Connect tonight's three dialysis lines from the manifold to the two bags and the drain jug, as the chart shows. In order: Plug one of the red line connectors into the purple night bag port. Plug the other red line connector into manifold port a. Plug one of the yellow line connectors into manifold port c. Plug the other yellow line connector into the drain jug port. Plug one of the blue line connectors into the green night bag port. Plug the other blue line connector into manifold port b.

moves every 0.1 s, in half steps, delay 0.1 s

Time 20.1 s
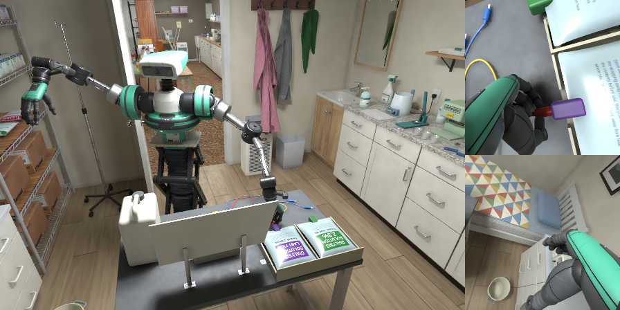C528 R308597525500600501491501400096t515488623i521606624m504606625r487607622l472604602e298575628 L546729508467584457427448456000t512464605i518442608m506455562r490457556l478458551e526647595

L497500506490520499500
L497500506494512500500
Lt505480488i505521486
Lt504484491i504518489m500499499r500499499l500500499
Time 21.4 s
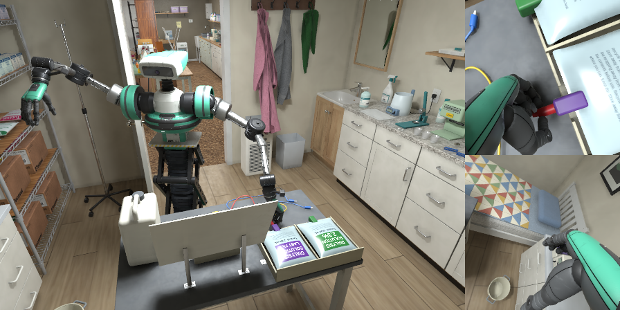C528 R308598524500600501491501400096t515488623i521606624m504606625r487607622l472604602e298575628 L545729509463582456422447468005t516468605i518440608m506455563r490457556l478458551e530645601

Lt501507501i499493500r500502507l501502505
Lt502502500i500497500m500500506l500501503
Lm500500506r500500504l501502503
Lr500500502l501501503
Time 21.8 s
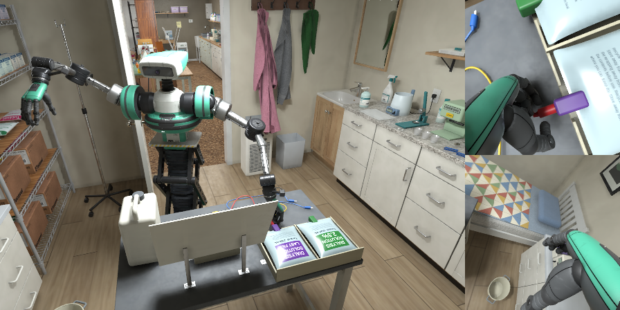C528 R308598524500600501491501400096t515488623i521606624m504606625r487607622l472604602e298575628 L545729509463582456422447468016t516476607i517432608m506456569r490459562l478460555e530645601

L500496503t500499500r500500502
L501476518m500500501r500500502e520468517
L496458538499502499500m500500501l500500501
L463454551501516493500r500500501l500500501
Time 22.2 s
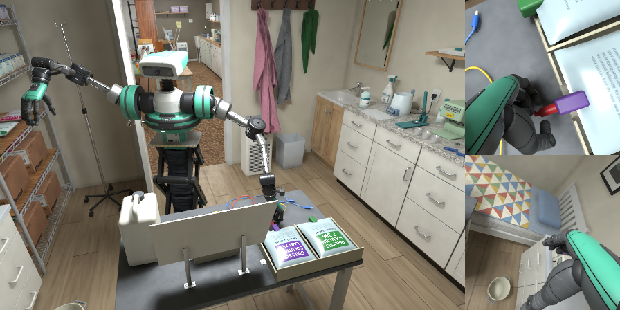C528 R308598524500600501491501400096t515488623i521606624m504606625r487607622l472604602e298575628 L545727510463582456422447468015t517474606i517432607m506456573r490459565l479461558e532642602

L423466556506530486500l500500501
L399482546504544479500
L392496533503554472500
L390506522500560469500
